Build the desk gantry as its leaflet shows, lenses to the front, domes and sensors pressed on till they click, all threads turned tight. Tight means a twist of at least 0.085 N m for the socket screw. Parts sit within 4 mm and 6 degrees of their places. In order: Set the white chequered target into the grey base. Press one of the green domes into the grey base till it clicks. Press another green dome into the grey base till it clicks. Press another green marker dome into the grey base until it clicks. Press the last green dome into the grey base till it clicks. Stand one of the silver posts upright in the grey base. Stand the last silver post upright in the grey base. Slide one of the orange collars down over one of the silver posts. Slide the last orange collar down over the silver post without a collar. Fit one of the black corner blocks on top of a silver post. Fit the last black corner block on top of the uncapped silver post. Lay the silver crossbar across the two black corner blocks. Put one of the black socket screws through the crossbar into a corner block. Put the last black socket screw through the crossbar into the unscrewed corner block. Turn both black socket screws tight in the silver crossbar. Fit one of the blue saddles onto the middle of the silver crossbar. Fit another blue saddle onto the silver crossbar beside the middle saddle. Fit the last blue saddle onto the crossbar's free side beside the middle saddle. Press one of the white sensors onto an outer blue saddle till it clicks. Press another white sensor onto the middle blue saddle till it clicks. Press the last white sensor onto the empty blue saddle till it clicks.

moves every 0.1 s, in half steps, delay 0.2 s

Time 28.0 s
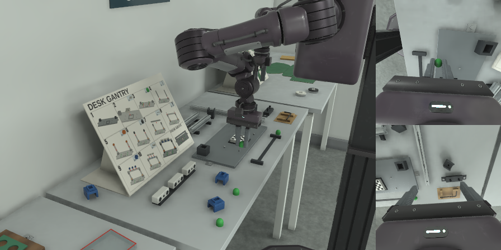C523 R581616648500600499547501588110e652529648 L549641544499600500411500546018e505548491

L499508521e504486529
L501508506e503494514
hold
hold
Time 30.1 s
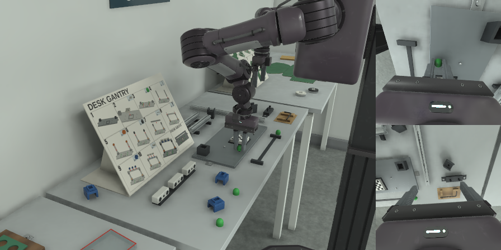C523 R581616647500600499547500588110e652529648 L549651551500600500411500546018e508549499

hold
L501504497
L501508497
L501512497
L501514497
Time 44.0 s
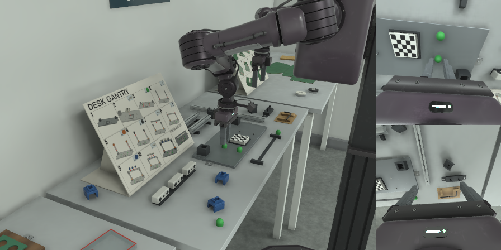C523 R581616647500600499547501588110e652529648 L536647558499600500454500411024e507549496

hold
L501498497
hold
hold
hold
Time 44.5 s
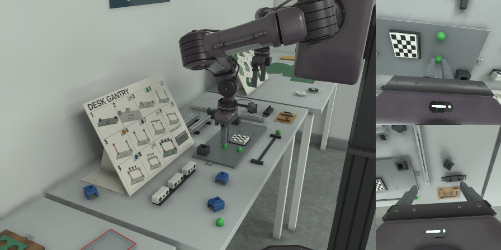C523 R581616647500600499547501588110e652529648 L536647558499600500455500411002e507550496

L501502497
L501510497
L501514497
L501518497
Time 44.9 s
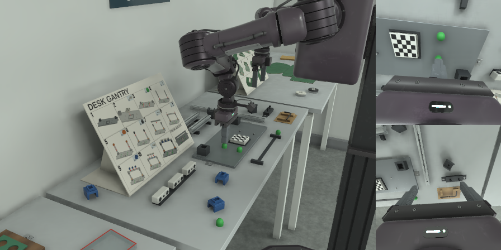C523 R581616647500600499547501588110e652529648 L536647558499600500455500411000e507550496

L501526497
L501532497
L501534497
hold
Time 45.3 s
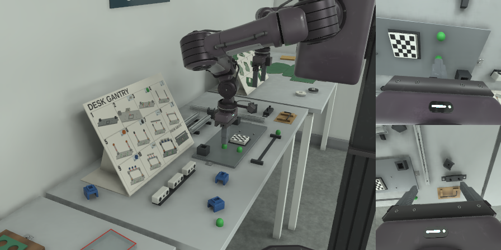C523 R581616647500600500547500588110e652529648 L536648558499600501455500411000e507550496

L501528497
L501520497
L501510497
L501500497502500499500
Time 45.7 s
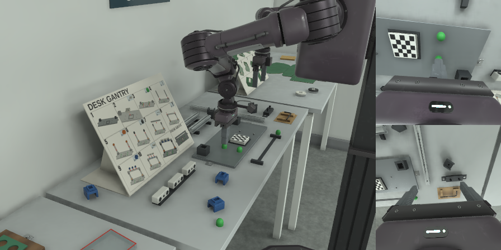C523 R581616647500600500547500588110e651529648 L536648558499600500454500411000e508550497

L501496497
hold
L503496496
hold
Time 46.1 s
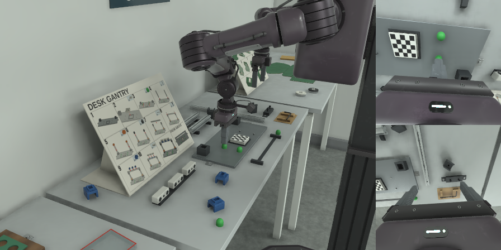C523 R581616648500600499547501588110e652529648 L536648558500600500454500411000e507550496

hold
hold
R503504487500492500460 L496494493
R507510474500480500460 L492486484
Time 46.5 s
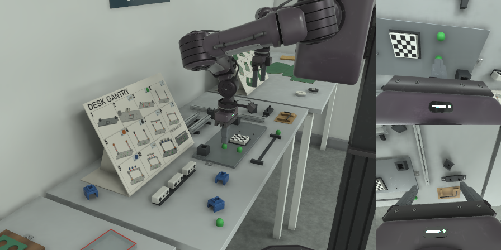C523 R581616647500600499547500588110e652529648 L536648558500600501454500411000e507550496

R512520458500464500460 L481482467
R518528443500450500500 L469480448
R522534428500438500460 L456480431e481468431
R523538418501428502460 L447482419e485468418
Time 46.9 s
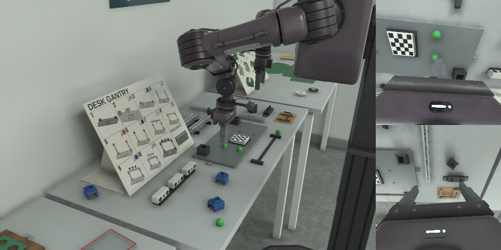C523 R582619643500600499532501595098e652529647 L534645554500600501454500411000e506548492

R523542414501424502500 L442486413e493474407
R526542415500426500500 L443488410e500474403
R526542415500426500500 L441488411
R525542417500426500500 L441488411
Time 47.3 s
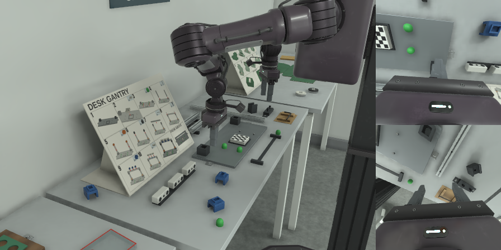C523 R588629623500600500473500596056e651532648 L521641535500600501455501411000e503540467

R524542420500428500500 L441488411
R523542426501434502500 L442488408
R518540439499446503500 L442488408
R514534457498462501500 L442488413
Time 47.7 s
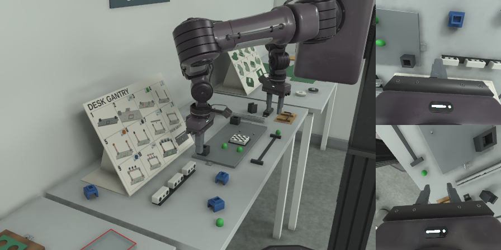C523 R593637608501600500431500572043e646536648 L509639518500600501454501411000e506536451

R510526475500478500500 L449488423
R505518488500490500500 L456490435
R501508497500496500500 L469492453
L482496469
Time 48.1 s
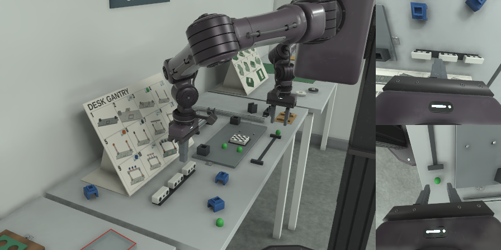C523 R596645597500600500412500547043e641543648 L496636497500600501454501411000e515532433

L493498486
hold
hold
hold
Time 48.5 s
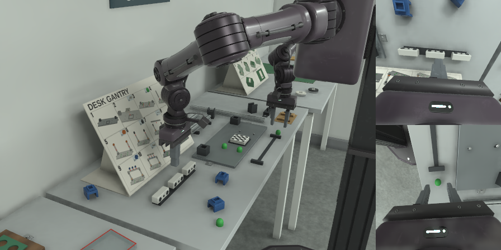C523 R596646597500600500411500546043e641543648 L492635492500600501454501411000e517531431

hold
hold
L503498501
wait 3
R504508498
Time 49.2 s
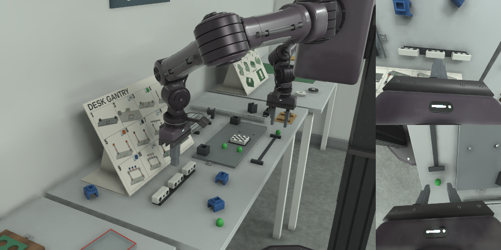C523 R596646597500600500411500546043e641543648 L492635492500600501454501411000e517531431

R504518500
R503528501e487508500
R503534501 Le496494505
R503530501
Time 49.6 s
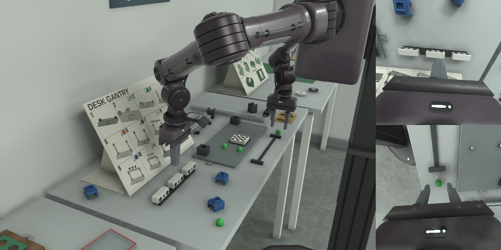C523 R596649597500600500411500546043e641544648 L492635492500600501454501411000e517531431

R504522500
hold
hold
hold
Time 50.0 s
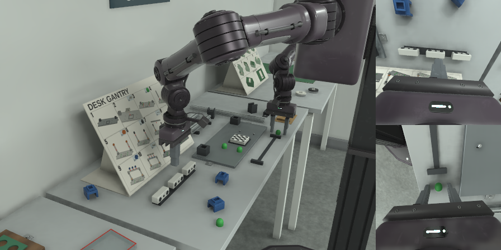C523 R596655597500600500411500546043e639546648 L492635492500600501454501411000e516531431

R500500500500500500460
R500500500500500500460
R502500499500500500460
hold
R502500499500500500468
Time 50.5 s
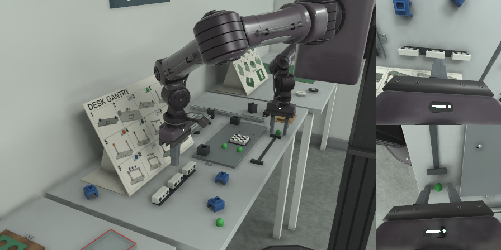C523 R596655597500600500411500546043e638546648 L492635492500600501454501411000e516531431

hold
hold
hold
R500494500
R500486500501498502500
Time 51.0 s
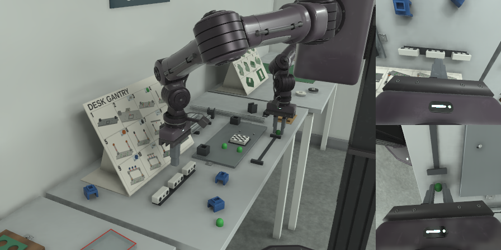C523 R596655597500600500411500546019e638546648 L492635492500600501454501411000e516531431

R493478499501490502500
R484470499500478500500
R471466497499464498500
R456468498500450500500
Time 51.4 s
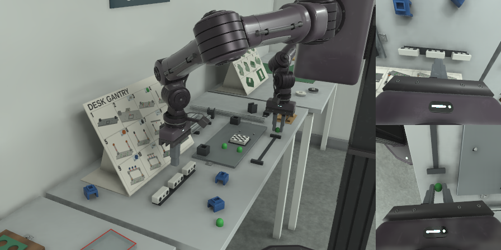C523 R594650597500600500408500538019e638545648 L492635492500600501454501411000e516531431

R447474498500440500500
R445482497500436500500
R442486496500434500500e434502498
R440486497500432500500
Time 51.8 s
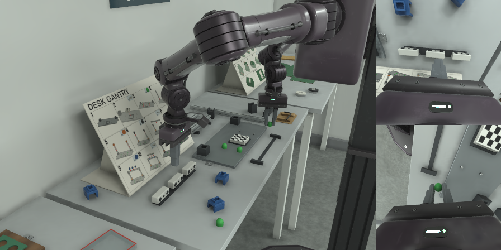C523 R583644597500600500400500495019e628546649 L492635492500600501454501411000e516531431

R440486497501432502500
R440488497501432502500
R442490496500432500500
R445492497500434500500
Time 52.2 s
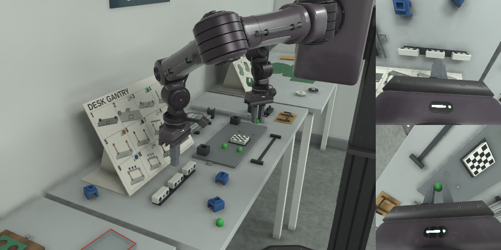C523 R571642596500600500412500452019e618545648 L492635492500600501454501411000e516531431

R451496496501444502500
R461502498501454502500
R475508499500468500500e471494492
R487508500498482501500
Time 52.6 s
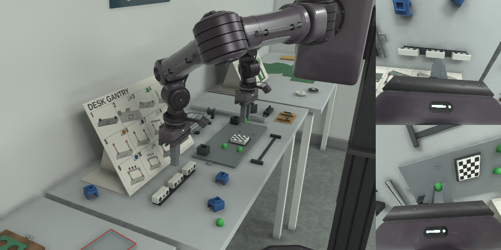C523 R558641595500600500447500415019e605545645 L492635492500600501454501411000e516531431

R496506500
R502504499500498500500
hold
hold
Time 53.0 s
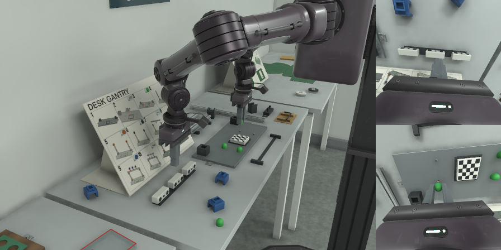C523 R556643595500600500454499411019e603545645 L492635492500600501454501411000e516530431

R503498501
hold
hold
R504498503
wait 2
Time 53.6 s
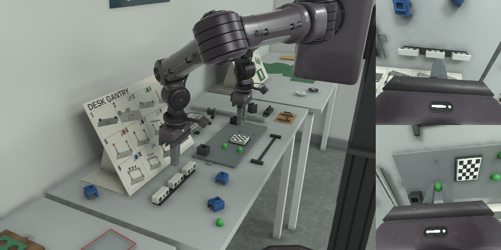C523 R556643595500600500454500411019e603544645 L492635492500600501454501411000e516530431

hold
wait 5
R502508499
R502518499
R503526501
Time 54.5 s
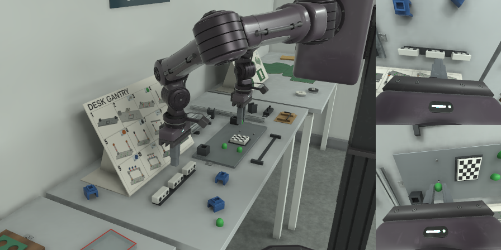C523 R556643596500600500454500411019e603545645 L492635492500600501454501411000e516530431

R501530502501500502500
R502526499
R502516499
R502508499
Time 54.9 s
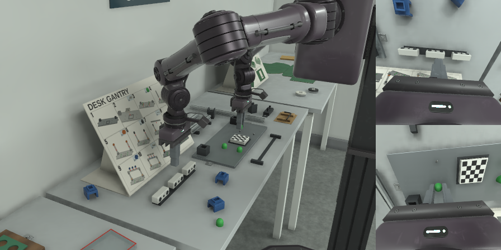C523 R556649596500600500454500411019e602548644 L492635492500600501454501411000e516530431

R503504501
R503502501
hold
hold
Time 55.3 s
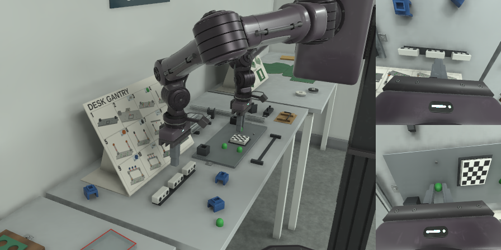C523 R556651596499600500454500411019e603548643 L492635492500600501454501411000e516530431

hold
R502504499
R502508499
R503506501
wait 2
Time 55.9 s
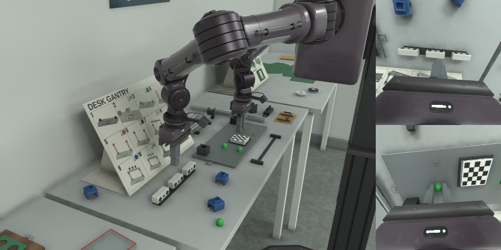C523 R556652595499600500454500411019e602549643 L492635492500600501454501411000e516530431

R503502501500500500510
R503502501500500500506
hold
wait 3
R503496501
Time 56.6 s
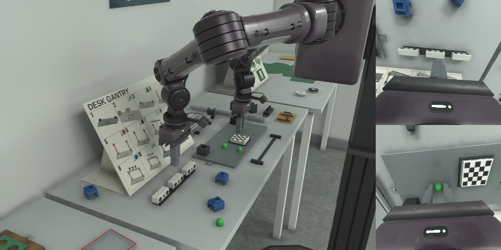C523 R556652596500600500454500411025e602549643 L492635492500600501454501411000e516530431

R503490501
R500484500
R502480499
R502482499
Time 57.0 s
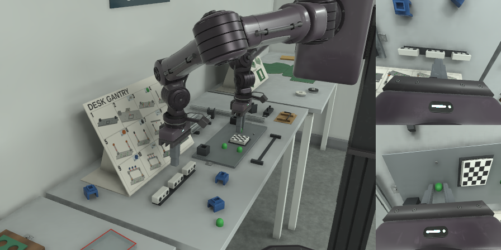C523 R556650596499600500454500411025e603548643 L492635492500600501454501411000e516530431

R502486499
R503490501
hold
hold
